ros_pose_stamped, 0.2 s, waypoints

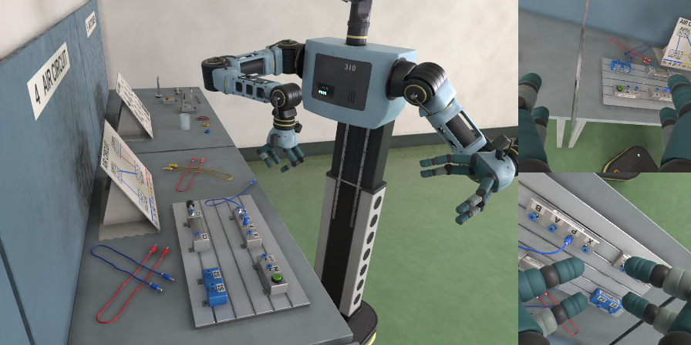R 356 -14 1089, 2 0 -100, -10 99 0, 30, tips 19 -23 109, 19 23 109, -19 23 109, -19 -23 109. L 374 433 1216, 68 -59 -44, -52 -81 28, 112, tips 19 66 131, 19 -66 131, -19 -66 131, -19 66 131. Base. Camera 1145 614 1586, -66 -60 -45, -68 73 4
right_pose: {position: {x: 0.3564, y: -0.0135, z: 1.0892}, orientation: {x: -0.052, y: 0.999, z: 0.001, w: 0.010}}
right_gripper: {position: 0.0296}
right_thumb: {thumb_x: 0.0186, thumb_y: -0.0229, thumb_z: 0.1089}
right_index: {index_x: 0.0186, index_y: 0.0228, index_z: 0.1090}
right_middle: {middle_x: -0.0186, middle_y: 0.0230, middle_z: 0.1092}
right_ring: {ring_x: -0.0186, ring_y: -0.0231, ring_z: 0.1094}
left_pose: {position: {x: 0.3739, y: 0.4333, z: 1.2164}, orientation: {x: 0.831, y: -0.165, z: 0.462, w: 0.262}}
left_gripper: {position: 0.1117}
left_thumb: {thumb_x: 0.0185, thumb_y: 0.0661, thumb_z: 0.1310}
left_index: {index_x: 0.0186, index_y: -0.0661, index_z: 0.1310}
left_middle: {middle_x: -0.0186, middle_y: -0.0661, middle_z: 0.1310}
left_ring: {ring_x: -0.0186, ring_y: 0.0661, ring_z: 0.1310}
base: {forward: 0.0000, left: 0.0000, turn_left: 0.000}

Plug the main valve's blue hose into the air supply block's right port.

right_pose: {position: {x: 0.3279, y: -0.0492, z: 1.0826}, orientation: {x: -0.063, y: 0.997, z: -0.001, w: -0.034}}
right_thumb: {thumb_x: 0.0186, thumb_y: -0.0230, thumb_z: 0.1088}
right_index: {index_x: 0.0186, index_y: 0.0229, index_z: 0.1089}
right_middle: {middle_x: -0.0186, middle_y: 0.0231, middle_z: 0.1091}
right_ring: {ring_x: -0.0186, ring_y: -0.0231, ring_z: 0.1093}
base: {forward: 0.0000, left: 0.0001, turn_left: 0.000}
